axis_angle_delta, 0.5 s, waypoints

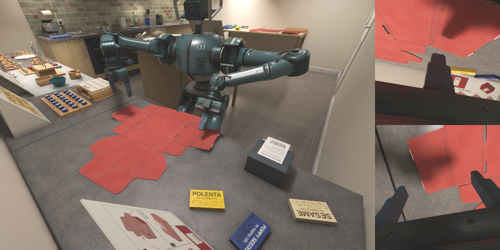R 448 -222 125, 0 4 -100, 1 100 4, 100. L 445 227 58, 72 -1 -70, 1 100 0, 0. Base. Camera 979 461 480, -71 -40 -58, -49 87 -1

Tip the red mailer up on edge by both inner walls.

right position: 0.2 -0.4 -2.0
left position: 0.0 0.3 0.6; rotation: -0.03 1.00 0.00 6.1; gripper: 3.0
base: 0.0 0.0 0.0
